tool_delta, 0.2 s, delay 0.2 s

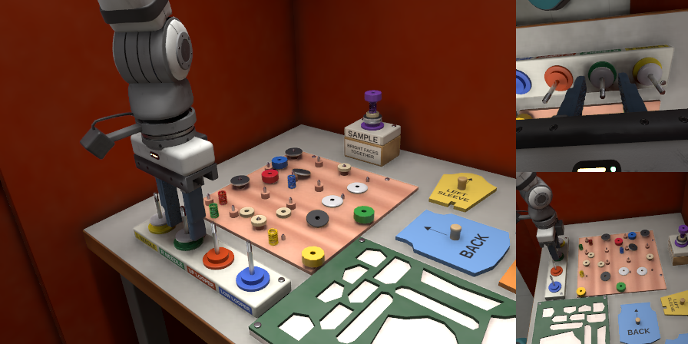R -125 324 516, 0 100 0, -71 0 71, 41. Base. Camera 368, -4 45 89, 100 9 0

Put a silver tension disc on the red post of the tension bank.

R455483456 B500500500
